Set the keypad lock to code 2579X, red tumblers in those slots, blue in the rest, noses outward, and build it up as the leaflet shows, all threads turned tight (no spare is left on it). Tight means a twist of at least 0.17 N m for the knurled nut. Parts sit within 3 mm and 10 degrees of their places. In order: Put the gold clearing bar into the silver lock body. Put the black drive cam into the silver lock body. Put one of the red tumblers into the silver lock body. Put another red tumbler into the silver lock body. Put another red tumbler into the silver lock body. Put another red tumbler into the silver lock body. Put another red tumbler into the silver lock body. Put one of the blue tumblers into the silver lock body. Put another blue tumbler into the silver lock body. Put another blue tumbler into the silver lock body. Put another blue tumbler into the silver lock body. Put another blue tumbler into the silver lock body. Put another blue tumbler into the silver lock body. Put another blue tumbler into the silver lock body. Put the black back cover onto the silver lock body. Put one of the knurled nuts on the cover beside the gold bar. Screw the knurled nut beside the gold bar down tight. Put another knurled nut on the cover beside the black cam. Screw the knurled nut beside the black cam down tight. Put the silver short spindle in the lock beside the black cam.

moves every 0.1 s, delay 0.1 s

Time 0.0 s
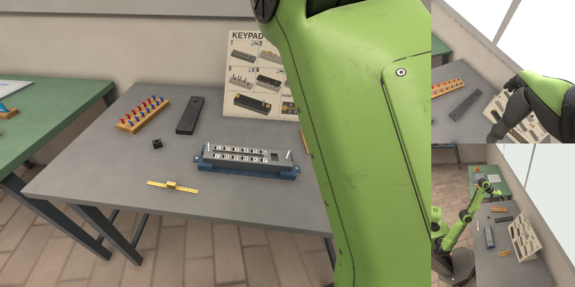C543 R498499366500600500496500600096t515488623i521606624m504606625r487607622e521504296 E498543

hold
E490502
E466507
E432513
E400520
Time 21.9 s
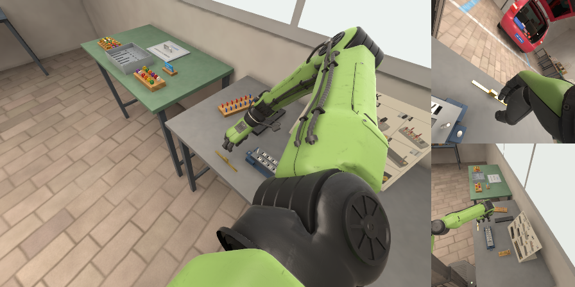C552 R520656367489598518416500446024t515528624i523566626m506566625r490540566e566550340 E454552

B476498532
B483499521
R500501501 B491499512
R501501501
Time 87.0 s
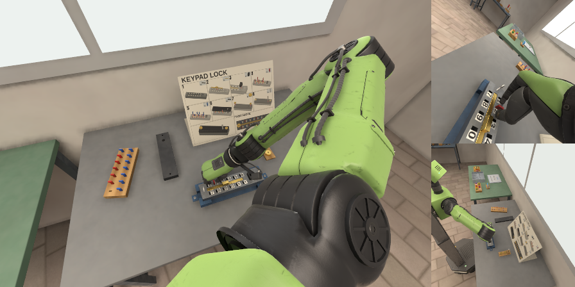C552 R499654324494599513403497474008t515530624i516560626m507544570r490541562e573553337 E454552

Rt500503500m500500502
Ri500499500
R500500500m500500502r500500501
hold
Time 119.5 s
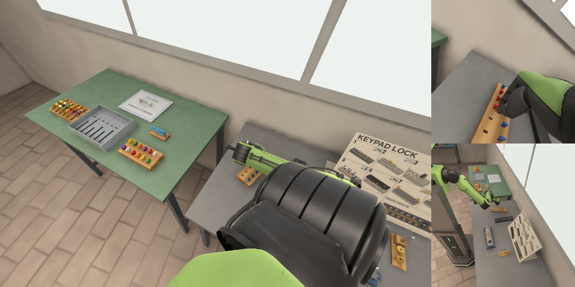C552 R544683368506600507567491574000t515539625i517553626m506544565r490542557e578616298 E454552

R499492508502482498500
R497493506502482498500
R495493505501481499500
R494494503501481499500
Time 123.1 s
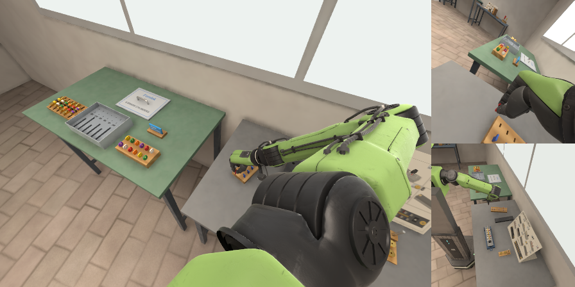C552 R523674347494600503414493550000t515539625i517553626m506544565r490542557e595575314 E454552

B440500495
B435501494
B432501494
B431501495
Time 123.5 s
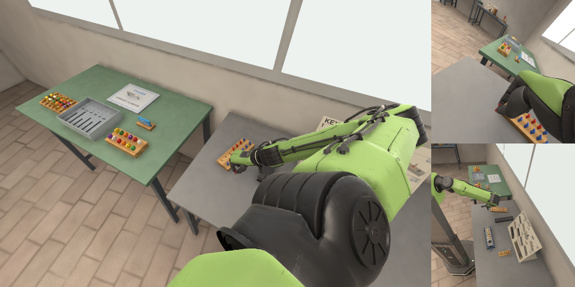C552 R523674347494600503414493550000t515539625i517553626m506544565r490542557e597575312 E454552

B431500496
B433500496
B438500496
R499500501 B445500495
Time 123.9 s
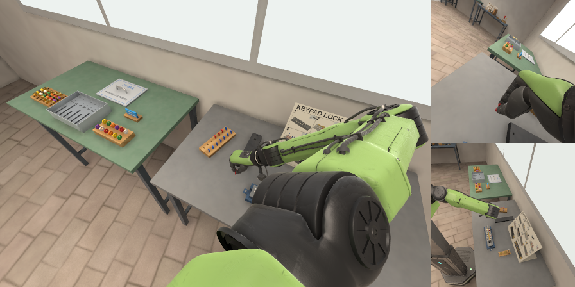C552 R523674348494600503414493550000t515539625i517553626m506544565r490542557e594575315 E454552

B452500496
B460500497
B470500497
B480500498
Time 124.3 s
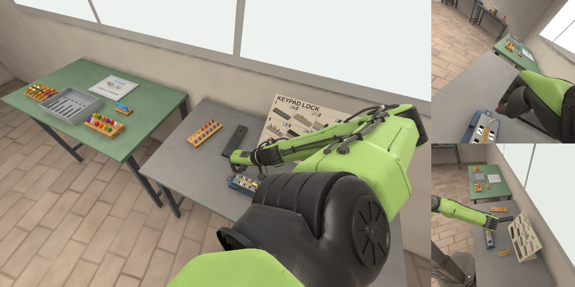C552 R523674348493600503414493550000t515539625i517553626m506544565r490542557e594575314 E454552

hold
hold
hold
hold
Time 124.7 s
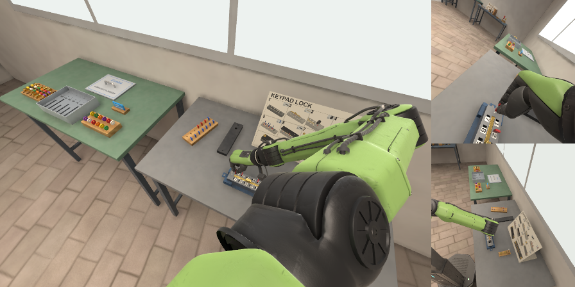C552 R523674348493600503414493550000t515539625i517553626m506544565r490542557e593575316 E454552

hold
hold
hold
hold
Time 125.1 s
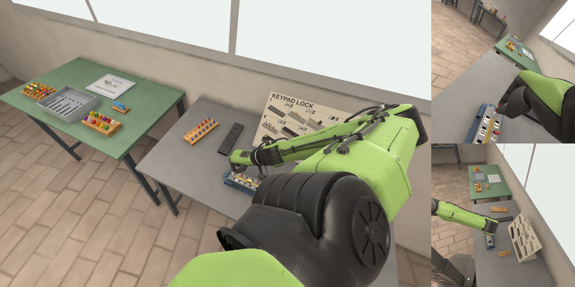C552 R523674348494600503414493550000t515539625i517553626m506544565r490542557e593575315 E454552

hold
R500502500501503501500
R500504499501506502500
R500503498501505501500
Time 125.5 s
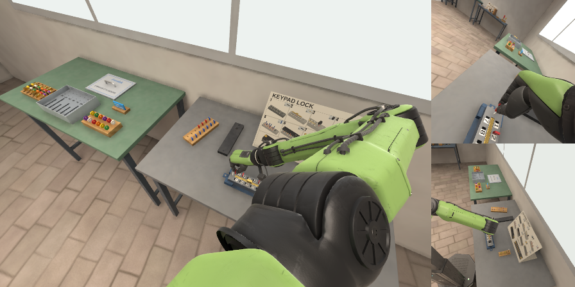C552 R523675348493600504414492551000t515539625i517553626m506544565r490542557e594576314 E454552

R500501499
hold
Rt503509497
hold
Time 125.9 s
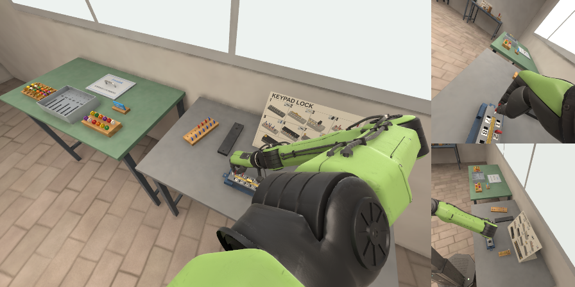C552 R523675347493600505417491555000t515539625i517553626m506544565r490542557e595579312 E454552

R500505500e500505500
R500513500e500513500
R500521500e500521499
R499522500e500522500
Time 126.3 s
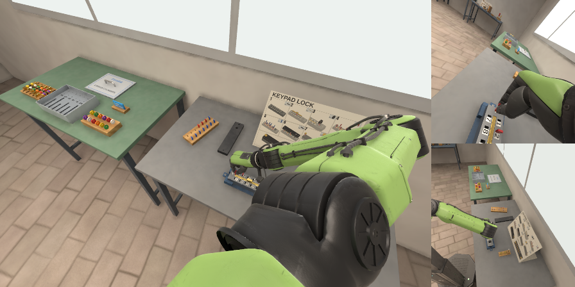C552 R523675348493600505417491555000t516539625i517553626m506544565r490542557e595579312 E454552

R499518500e500518501
R499510500e500510501
hold
hold
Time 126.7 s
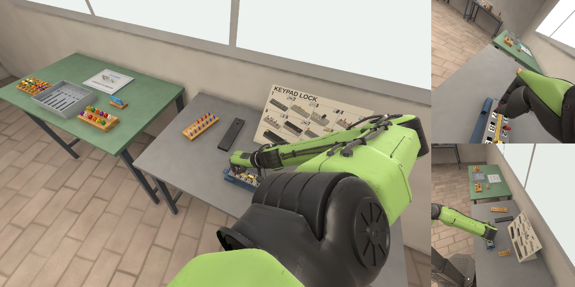C552 R523675347493600505417491555000t516539625i517553626m506544565r490542557e595579311 E454552

R501499499500498500500
R501500500501496500500
hold
hold
